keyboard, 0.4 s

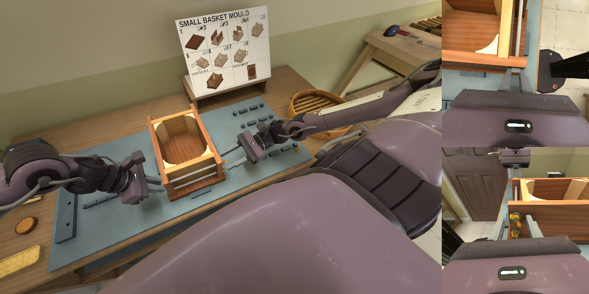R 20 508 286, -88 26 -40, -43 -7 90, 46. L -194 509 193, 46 86 21, 40 0 -91, 16. Base. Head -35 56. Camera 637, 0 83 56, 100 0 0

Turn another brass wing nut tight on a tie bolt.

R> i2 q1 j1 x29 L> x16
